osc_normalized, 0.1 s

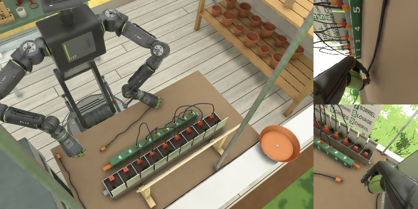R 510 -234 926, 1 23 -97, 100 9 3, 0, tips 9 47 120, 21 45 123, 6 43 71, -10 41 63, -21 40 57. L 419 289 822, -11 78 -61, -99 -15 -1, 0, tips 14 -37 124, 16 -60 126, 7 -45 62, -10 -43 56, -22 -42 51. Base. Camera 1132 -247 2206, -43 31 -85, 56 83 3

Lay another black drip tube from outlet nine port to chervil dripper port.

[0.000, 0.000, 0.000, 0.000, 0.000, 0.000, 1.00, 0.000, 0.000, 0.000, 0.000, 0.000, 0.000, 0.000, 0.000, 0.000, 0.000, 0.000, 0.000, -0.001, 0.000, -0.006, 0.000, 0.000, 0.000, 0.000, 0.000, 0.000, 1.00, 0.000, 0.000, 0.000, 0.000, 0.000, 0.000, 0.000, 0.000, 0.000, 0.000, 0.000, 0.000, 0.000, 0.000, 0.000, 0.000, 0.000, 0.000]
